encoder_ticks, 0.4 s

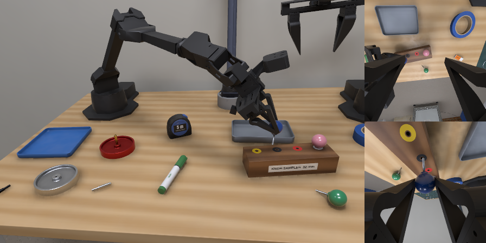R joints 55 43 56 28 48 -41, 375 110 108, 3 65 -76, -99 10 4, 30. L joints 50 6 75 -3 103 46, 307 191 266, 0 8 -100, 6 100 8, 66. Camera 924 20 389, -87 -20 -44, -19 98 -7
2678,2533,2688,2361,2596,1587,30,2617,2111,2904,2015,3217,2572,66

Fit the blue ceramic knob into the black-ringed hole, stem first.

2678,2541,2680,2389,2573,1560,20,2617,2111,2904,2015,3217,2572,66
